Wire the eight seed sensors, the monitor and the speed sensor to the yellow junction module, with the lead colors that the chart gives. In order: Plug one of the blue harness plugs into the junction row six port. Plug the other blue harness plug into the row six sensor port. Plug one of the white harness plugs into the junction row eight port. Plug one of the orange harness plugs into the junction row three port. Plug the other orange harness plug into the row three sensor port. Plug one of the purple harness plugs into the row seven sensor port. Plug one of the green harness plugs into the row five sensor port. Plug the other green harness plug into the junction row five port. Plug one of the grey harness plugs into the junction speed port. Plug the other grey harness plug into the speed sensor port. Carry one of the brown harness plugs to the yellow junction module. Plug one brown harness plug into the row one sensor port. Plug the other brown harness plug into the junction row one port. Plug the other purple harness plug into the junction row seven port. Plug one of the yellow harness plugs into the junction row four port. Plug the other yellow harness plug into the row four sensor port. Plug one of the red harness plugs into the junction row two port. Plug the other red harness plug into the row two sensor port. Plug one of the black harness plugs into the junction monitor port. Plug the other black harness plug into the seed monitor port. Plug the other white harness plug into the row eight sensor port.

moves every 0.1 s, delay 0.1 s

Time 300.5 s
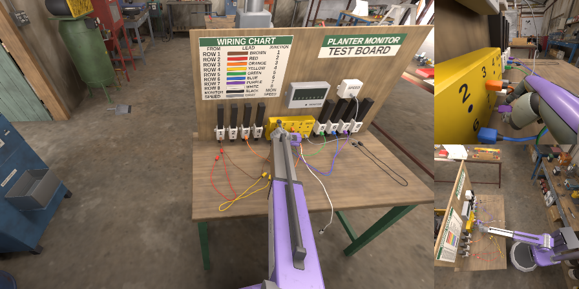C542 R616692476513577563599491491000t506536623i516558622m507532569r492528563l483531556e577653420

R503480469497492501500
R504480453494485502500
R500489441493477504500t511526490i503482494l501500501
R492501440494471506500t511530488i504478492
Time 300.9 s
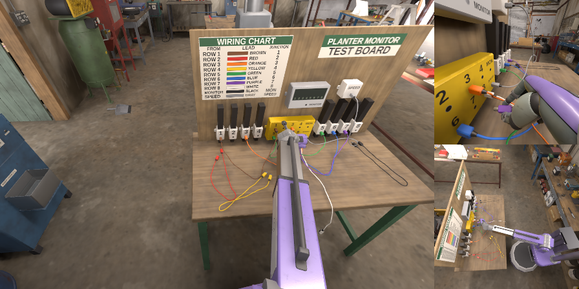C542 R616685459498581558599494511000t507536623i516558622m507532569r492528563l483531556e583644399

R482510443494469507500t512533485i505475490
R474517451492471506500t512536482i505472487
R469529464489475502500t513539479i506469485
R470539477487479498500t514542476i507465482
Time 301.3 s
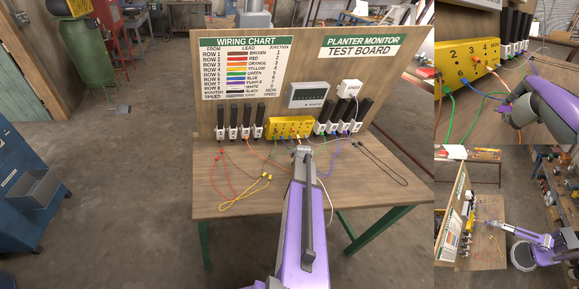C542 R605693438472586543587504549000t505537622i517557621m507532570r492528563l483531556e587645377

R481532489490487498500
R493518497
R499507499t519541478i506468482
Rt519538481i505471485
